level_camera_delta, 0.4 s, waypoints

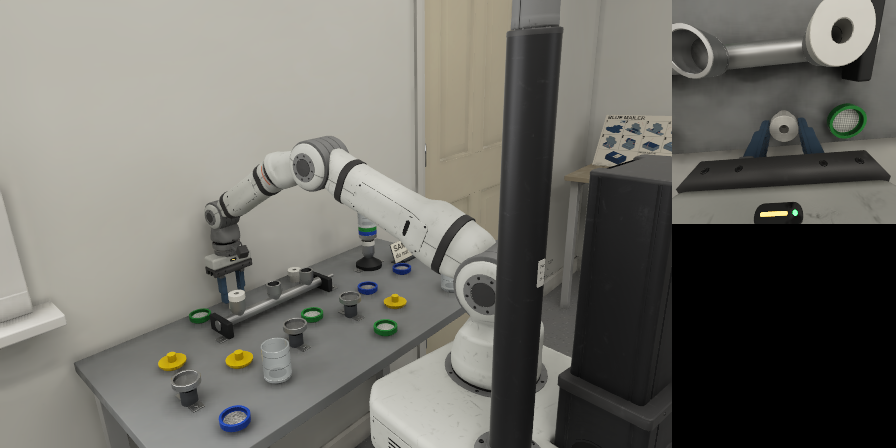R -303 550 1166, 0 100 0, -72 0 -69, 39. Base. Camera 585, -2 30 95, 100 6 0

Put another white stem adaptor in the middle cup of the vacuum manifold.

R504472499500500500490
